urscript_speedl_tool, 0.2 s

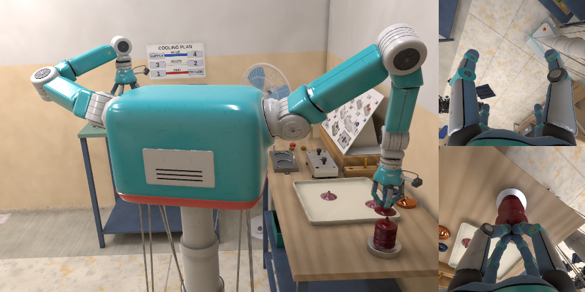R 475 633 1068, 0 100 0, -98 0 22, 5, tips 0 -10 122, 10 0 121, 0 8 121, -9 0 121. L -370 398 1514, 0 100 0, 98 0 -21, 126, tips 0 73 123, 73 0 123, 0 -73 123, -73 0 123. Base. Camera 796, -2 37 93, 100 5 0

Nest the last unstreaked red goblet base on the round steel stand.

speedl(in_tool([0.027, -0.026, 0.021, 0.00, 0.00, 0.00]), a=5) # right
rq_move(255) # right
set_thumb([0.000, 0.000, 0.000]) # right
set_index([0.000, 0.000, 0.000]) # right
set_middle([0.000, 0.000, 0.000]) # right
set_ring([0.000, 0.000, 0.000]) # right
speedl(in_tool([0.000, 0.000, 0.000, 0.00, 0.00, 0.00]), a=5) # left
rq_move(0) # left
set_thumb([0.000, 0.000, 0.000]) # left
set_index([0.000, 0.000, 0.000]) # left
set_middle([0.000, 0.000, 0.000]) # left
set_ring([0.000, 0.000, 0.000]) # left
set_base([0.000, 0.000, 0.00])
